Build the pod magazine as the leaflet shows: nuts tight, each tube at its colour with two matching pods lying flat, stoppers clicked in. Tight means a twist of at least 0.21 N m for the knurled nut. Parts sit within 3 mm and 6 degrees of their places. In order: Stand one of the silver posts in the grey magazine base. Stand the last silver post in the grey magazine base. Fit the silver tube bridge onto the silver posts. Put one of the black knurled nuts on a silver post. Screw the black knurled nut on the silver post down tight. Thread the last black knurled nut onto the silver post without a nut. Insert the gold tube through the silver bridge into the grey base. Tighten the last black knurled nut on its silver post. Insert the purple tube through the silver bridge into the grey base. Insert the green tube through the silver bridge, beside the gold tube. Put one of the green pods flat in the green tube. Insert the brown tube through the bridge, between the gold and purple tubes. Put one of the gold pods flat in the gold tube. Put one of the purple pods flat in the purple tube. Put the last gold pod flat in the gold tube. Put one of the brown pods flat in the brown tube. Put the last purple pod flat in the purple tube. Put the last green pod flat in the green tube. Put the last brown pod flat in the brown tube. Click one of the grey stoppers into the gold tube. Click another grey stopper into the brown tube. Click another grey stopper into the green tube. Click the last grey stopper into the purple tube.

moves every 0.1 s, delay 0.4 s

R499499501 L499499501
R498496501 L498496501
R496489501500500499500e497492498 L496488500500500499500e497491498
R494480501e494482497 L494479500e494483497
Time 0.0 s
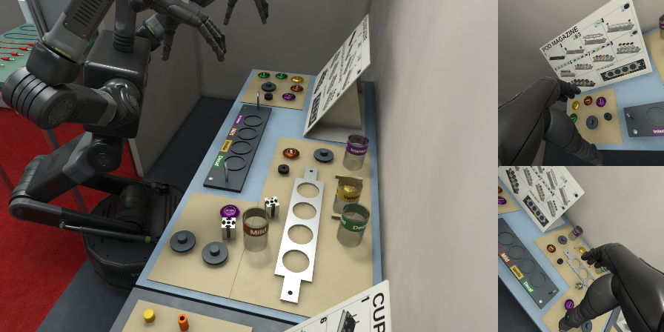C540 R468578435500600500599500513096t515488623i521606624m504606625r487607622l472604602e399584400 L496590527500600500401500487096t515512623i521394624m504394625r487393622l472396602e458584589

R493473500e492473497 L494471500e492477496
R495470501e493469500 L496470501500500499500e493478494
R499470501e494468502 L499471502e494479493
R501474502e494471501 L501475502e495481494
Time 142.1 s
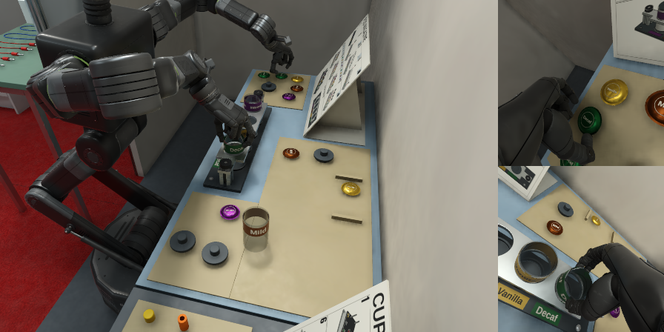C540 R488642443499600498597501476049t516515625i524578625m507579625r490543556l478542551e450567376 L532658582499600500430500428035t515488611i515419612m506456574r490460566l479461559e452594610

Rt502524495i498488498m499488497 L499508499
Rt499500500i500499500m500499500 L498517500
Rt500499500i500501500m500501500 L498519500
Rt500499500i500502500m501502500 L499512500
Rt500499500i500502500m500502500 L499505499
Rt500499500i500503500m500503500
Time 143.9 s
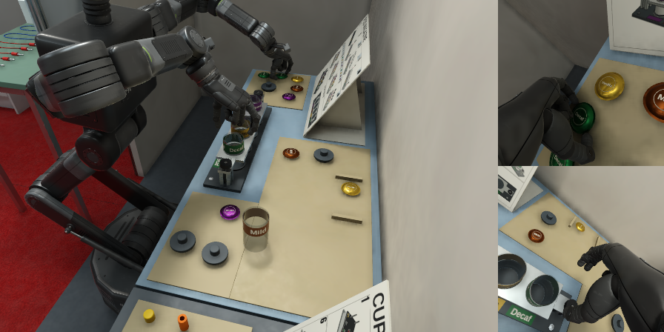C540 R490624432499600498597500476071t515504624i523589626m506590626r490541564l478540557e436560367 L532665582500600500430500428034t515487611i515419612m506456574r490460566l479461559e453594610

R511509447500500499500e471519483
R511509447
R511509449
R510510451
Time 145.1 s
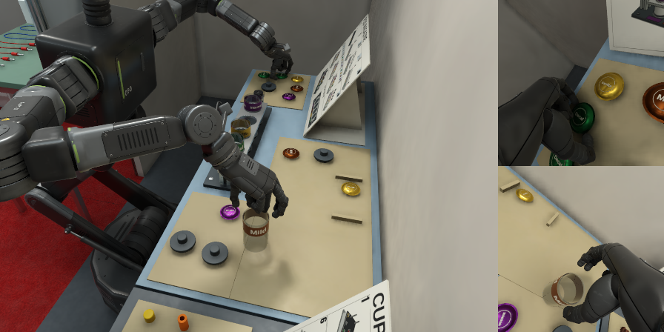C540 R502636375499600500597501476071t515504624i523589626m506589626r490540566l479540559e407581348 L532664582500600500430500428035t516488611i515419612m506456574r490460566l479461559e453595610

Lt500500501
R501499501
Lt499500500
hold
Li500499500
hold
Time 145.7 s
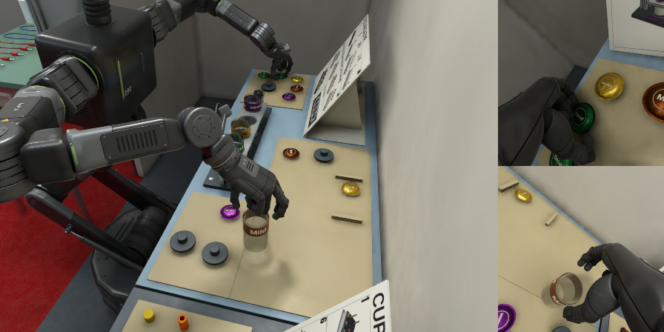C540 R502636375500600500597500476071t515504624i523589626m506589626r490540566l479540559e407581347 L532664582500600500430500428035t516488611i515419612m506456574r490460566l479461559e453595610

hold
R499510500 Lt501495496i501505496
R498520500
R498523500
R499515500 Lt501497499i500500499
R499508500 Lt500499500i500501500r500500499
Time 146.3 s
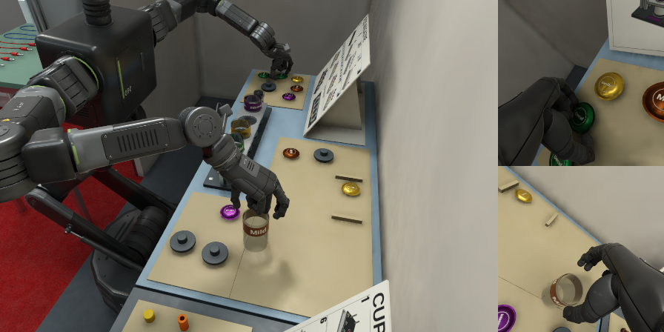C540 R503636375500600500597500476071t515504624i523589626m506589626r490540566l479540559e407581347 L532665582500600500430500428035t515488611i515419612m506456574r490460566l479461559e453595610

Lt500497500i501504499m500500497r500500497l500500498
R499500500 Lt500495500i501506499
Lm500500497r500500497l501500497
Lt501492498i501507498m500500497r500500497
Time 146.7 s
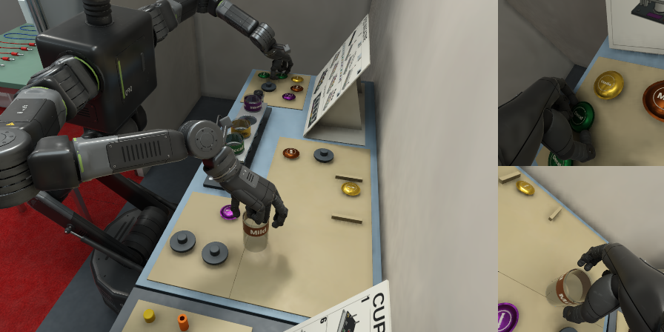C540 R502643375500600499597500476071t515504624i523589626m506589626r490540566l479540559e408584347 L532665582500600500430500428029t516483607i516422608m506456574r490460566l479461559e453595610

Lt500495498i500505498m500500497r500500497l501499498
L499495499m500500497r500500497l500500498
L499490500m500500497r500499498l500499498
L500476500
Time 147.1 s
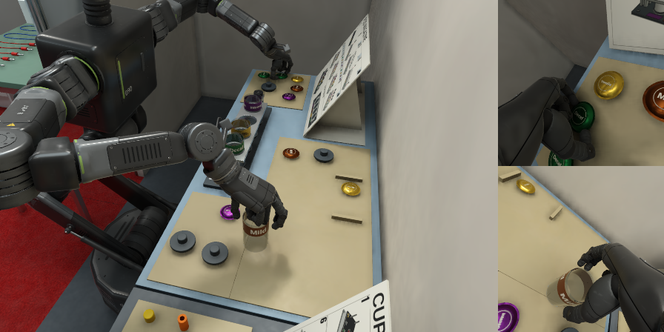C540 R502644375500600499597500476071t515504624i523589626m506589626r490540566l479540559e408584347 L532665582500600500430500428027t516482608i516424608m506456571r490460563l479461557e453595610

L499467500t501495499i501505499m500500498r500499499l500499499
L499474499t501494499m500499498r500499498l500499498
Li501506499m500499498
Lm500499498r500499498l500499498
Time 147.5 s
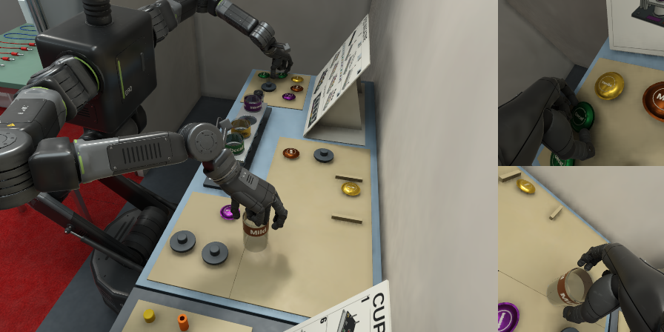C540 R502644375500600500597500476071t515504624i523589626m506589626r490540566l479540559e408584347 L532664582500600500430500428025t516481606i516425607m506456568r490460560l479460554e453595610

hold
hold
Lm500500499r499499499
hold
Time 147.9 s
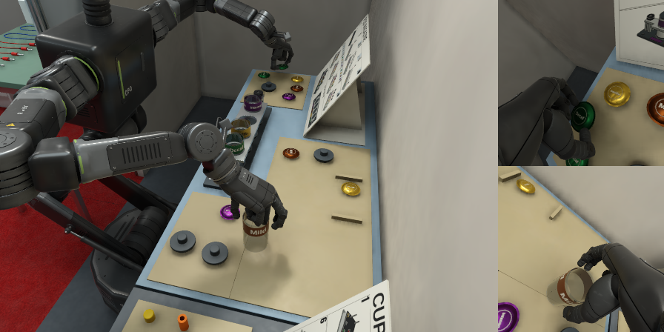C540 R502644375500600500597500476071t515504624i523589626m506589626r490540566l479540559e408584347 L532655582500600500430500428025t516481607i517425607m506455565r490459558l478459552e451594611

R499499499
hold
R499499499501501500500
Re500496501
R499500500500500500500
hold
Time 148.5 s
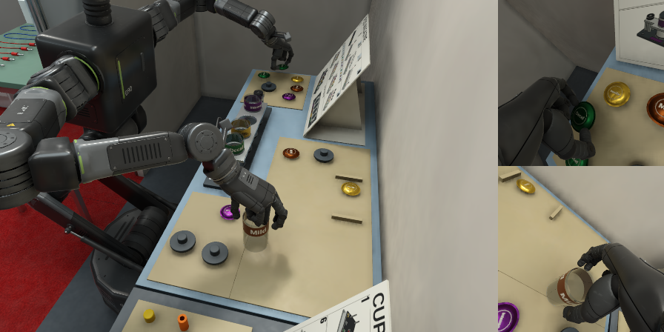C540 R502644375500600499597500476071t515504624i523589626m506589626r490540566l479540559e408584347 L532655582500600500430500428025t516481607i517425608m506455563r490458557l478458551e451594611

Rt500505500i500496500m500495500
R499499499500501500500
Rt500505500i500496500m500495500
R500499500500500500500t500504500i500496500m500495500
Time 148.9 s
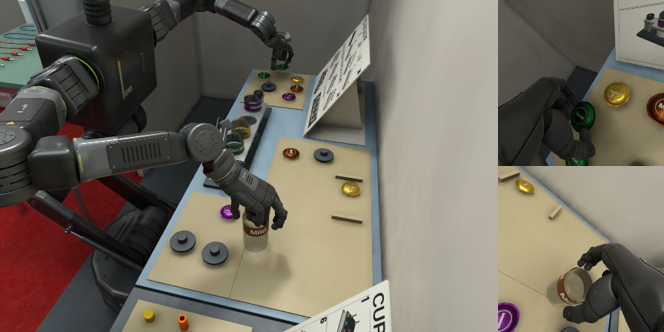C540 R502644375500600500597500475071t515504624i523589626m506589626r490540566l479540559e407583347 L532655582500600500430500428025t516481607i517425608m506455563r490458557l478458551e451594611

Rt500504500i500495500m500495500
Rt500504500m500495500
Rt500504500i500495500m500494500
Rt500499500i500495500m500499500
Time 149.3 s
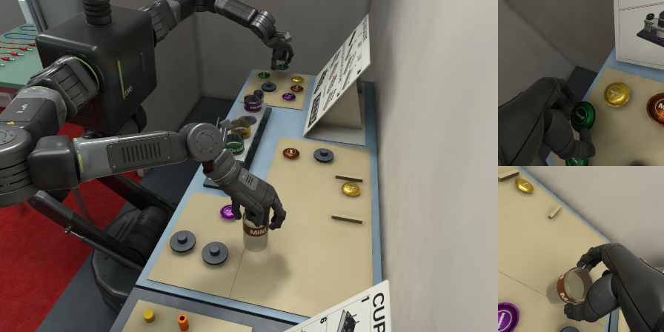C540 R502644375500600500597500475061t515509624i523585626m506584626r490540566l479540559e408583347 L532655582500600500430500428025t516481607i517425608m506455563r490457557l478458551e451594611

Ri500495500
Rt500508500i500497500m500495499
R499497499t502528495i499490498m500487496r500501498l500500498
R499493499t504543488i499482496m499480493r500500497
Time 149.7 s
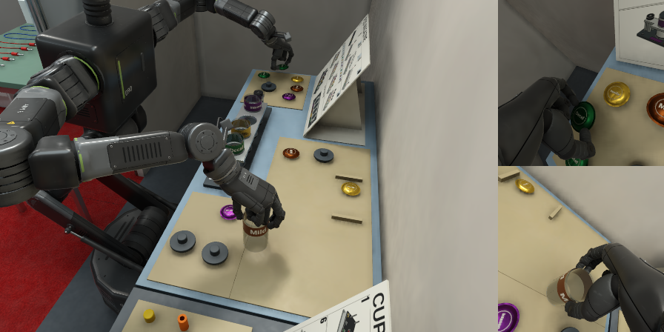C540 R502644375500600500597500475053t515511624i523580626m506579626r490540566l479540559e408583347 L532655582500600500430500428025t516481607i517425608m506455563r490457557l478458551e451594611

R499483500t504546485i498478495m499478492l500500497
R499470500t504546485i498476495m499476492r500500497
R499469500i498476494r500500497l501501498
R499481500r500500497l501501498
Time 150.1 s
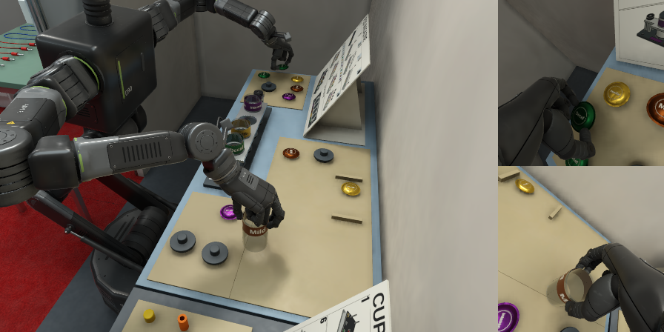C540 R502644375500600500597500475050t515513624i523578625m506578625r490540565l479540558e408583347 L532655582500600500430500428025t516481607i517425608m506455563r490458557l478458551e451594611

Rt504546484r500500497l500501498
hold
Rr500501497l500500498
R500498503
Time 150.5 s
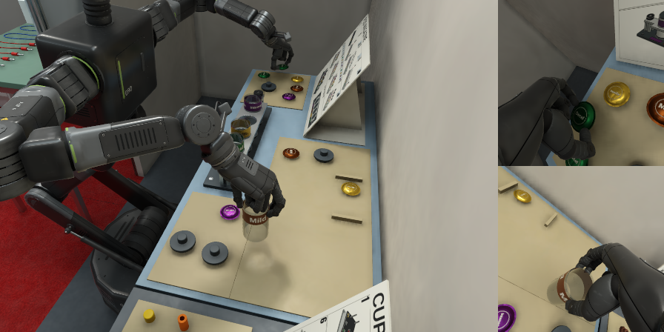C540 R502634375500600500597500475049t515514625i524578625m505577625r490540561l479540555e406581347 L532655582500600500430500428025t516481607i517425608m506455563r490458557l478458551e451594611

R502488518501500500500l500501498
R504478535
R506471546502500499500r499501499e522477511
R506471549
R505471548502500500500
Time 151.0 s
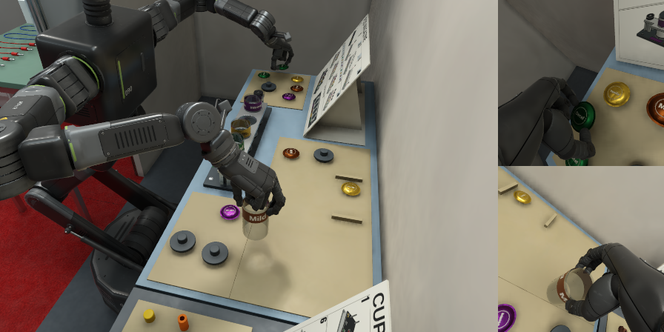C540 R502633375500600500597500475049t515514625i524578625m505577625r490541558l479541553e407580348 L532655582500600500430500428025t516481607i517425608m506455563r490458557l478458551e451594611

R504473548502499500500t503546484r500502499l500500499
R503474548503499500500
R502477550
R500479551502500500500e525476524
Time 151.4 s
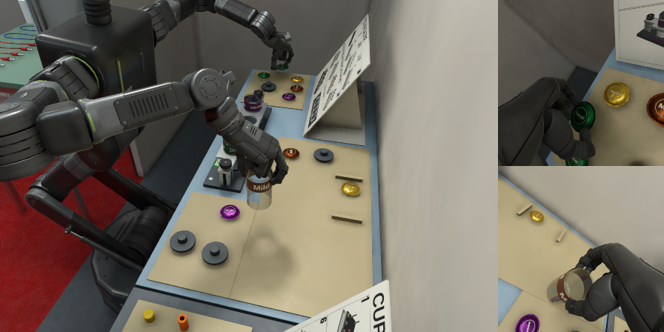C540 R505624392501600502597500475049t515514625i524578625m505577625r490541557l478542551e415573351 L532655582500600500430500428025t516481607i517425608m506455563r490458557l478458551e451594611

R498481552502500499500e524475527
R496484553503500499500
R494488553
R492491553502500500500
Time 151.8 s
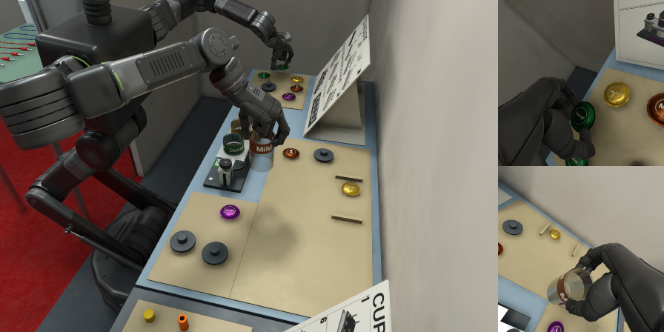C540 R506614412501600505597501476049t515514625i524578625m505577625r490543556l478542551e425564359 L532655582500600500430500428025t516481607i517425608m506455563r490458557l478458551e451594611

R491493553502500500500
R489496553503500500500e521484536
R488499553
R488502553502500499500
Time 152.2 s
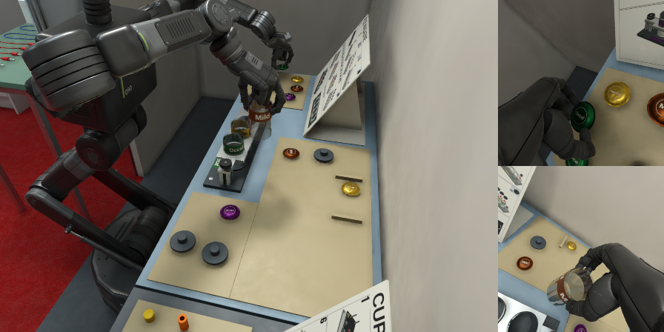C540 R505608433501600507597501476049t514514625i524578625m505577625r490543556l478542551e435556370 L532655582500600500430500428025t516481607i517425608m506455563r490457557l478458551e451594611

R488507552502500499500
R489519546502500499500
R491531537502500500500
R494543523e520511526
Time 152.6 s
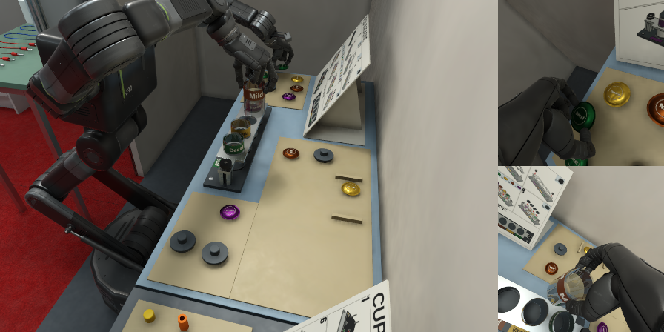C540 R502606455501599510597501476049t514514625i524578625m505577625r490543556l478542551e444549384 L532655582500600500430500428025t516481607i517425608m506455563r490458557l478458551e451594611

R496547511
R498533503 L499498499
hold
R499500499
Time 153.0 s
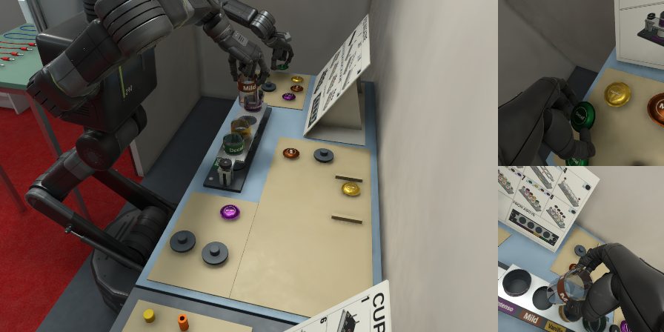C540 R498613475502599512597501475049t514514625i524578625m505577625r490543556l478542551e453548399 L532655582500600500430500428025t516481607i517425608m506455563r490458557l478458551e451594611

hold
hold
hold
R499501499
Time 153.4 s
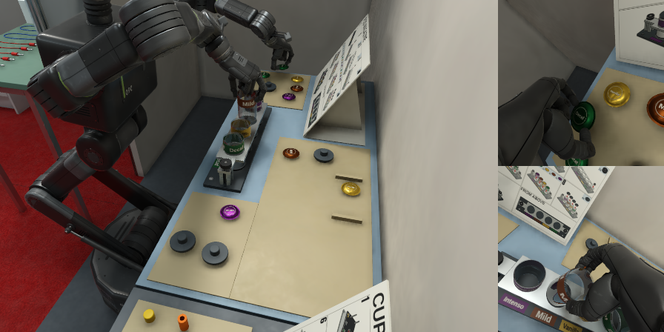C540 R498627478502599513597501476049t514514625i524578625m505577625r490543556l478542551e458553403 L532655582500600500430500428025t516481607i517425608m506455563r490457557l478458551e451594611

R499503498501500499500
R499505498
R499504498t505546484i497476494m501477493
R499503497
R498503496
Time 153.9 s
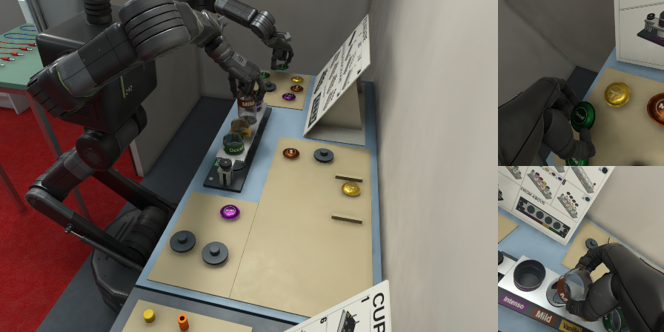C540 R497627478502599513597501476049t514514625i524578625m505577625r490543556l478542551e458553403 L532655582500600500430500428025t516481607i517425608m506455563r490458557l478458551e451594611

R498503496
R499502499499500500500
R501502505493500502500
R502501511488500503500
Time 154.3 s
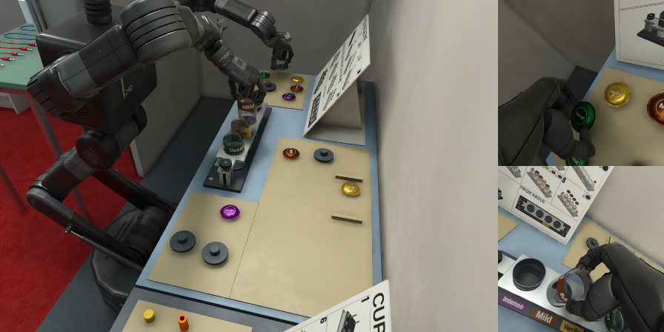C540 R497629477503599514597501476049t515514625i524578625m507578625r490543556l478542551e458554403 L532655582500600500430500428025t516481607i517425608m506455563r490458557l478458551e451594611

R501500510490500502500
R500499505
R499499499
hold
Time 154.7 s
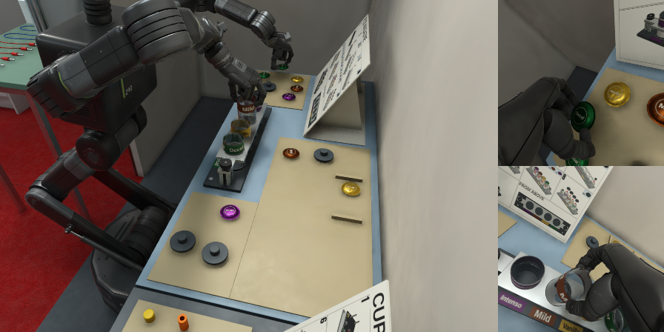C540 R497630477502599511597501476049t515514625i524578625m507578626r490543556l478542551e459554405 L532655582500600500430500428025t516481607i517425608m506455563r490458557l478458551e451594611

hold
hold
R499508500
R499518500499500500500
